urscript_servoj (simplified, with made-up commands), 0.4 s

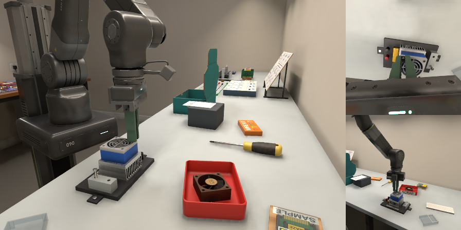R joints 0 33 101 0 46 148, 478 -66 896, 0 0 -100, 52 -85 0, 8. Torso joints 438. Camera 853 -383 1089, -60 75 -29, 78 62 -1
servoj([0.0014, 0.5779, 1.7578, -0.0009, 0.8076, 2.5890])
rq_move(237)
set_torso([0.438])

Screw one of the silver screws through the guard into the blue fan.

servoj([0.0010, 0.5769, 1.7572, 0.0003, 0.8109, 2.9129])
rq_move(202)
